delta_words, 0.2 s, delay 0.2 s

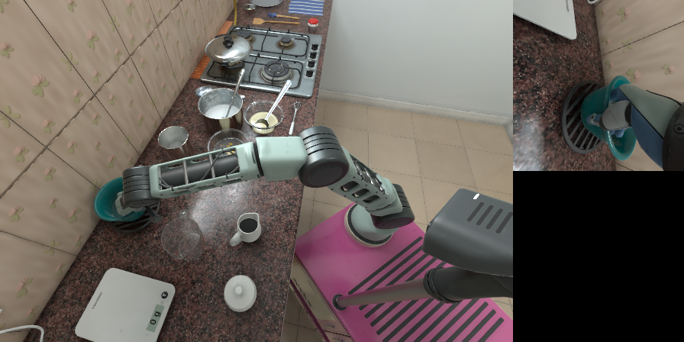R -366 662 287, 0 91 41, -94 14 -32, 0, tips 19 38 104, 18 52 103, 4 40 93, -8 30 81, -15 29 72. Camera 742, -1 85 53, 100 1 0

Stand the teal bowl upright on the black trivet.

R down 2 tipaway 0 open 3t500495500i500504501m500504501r499504502l499503501
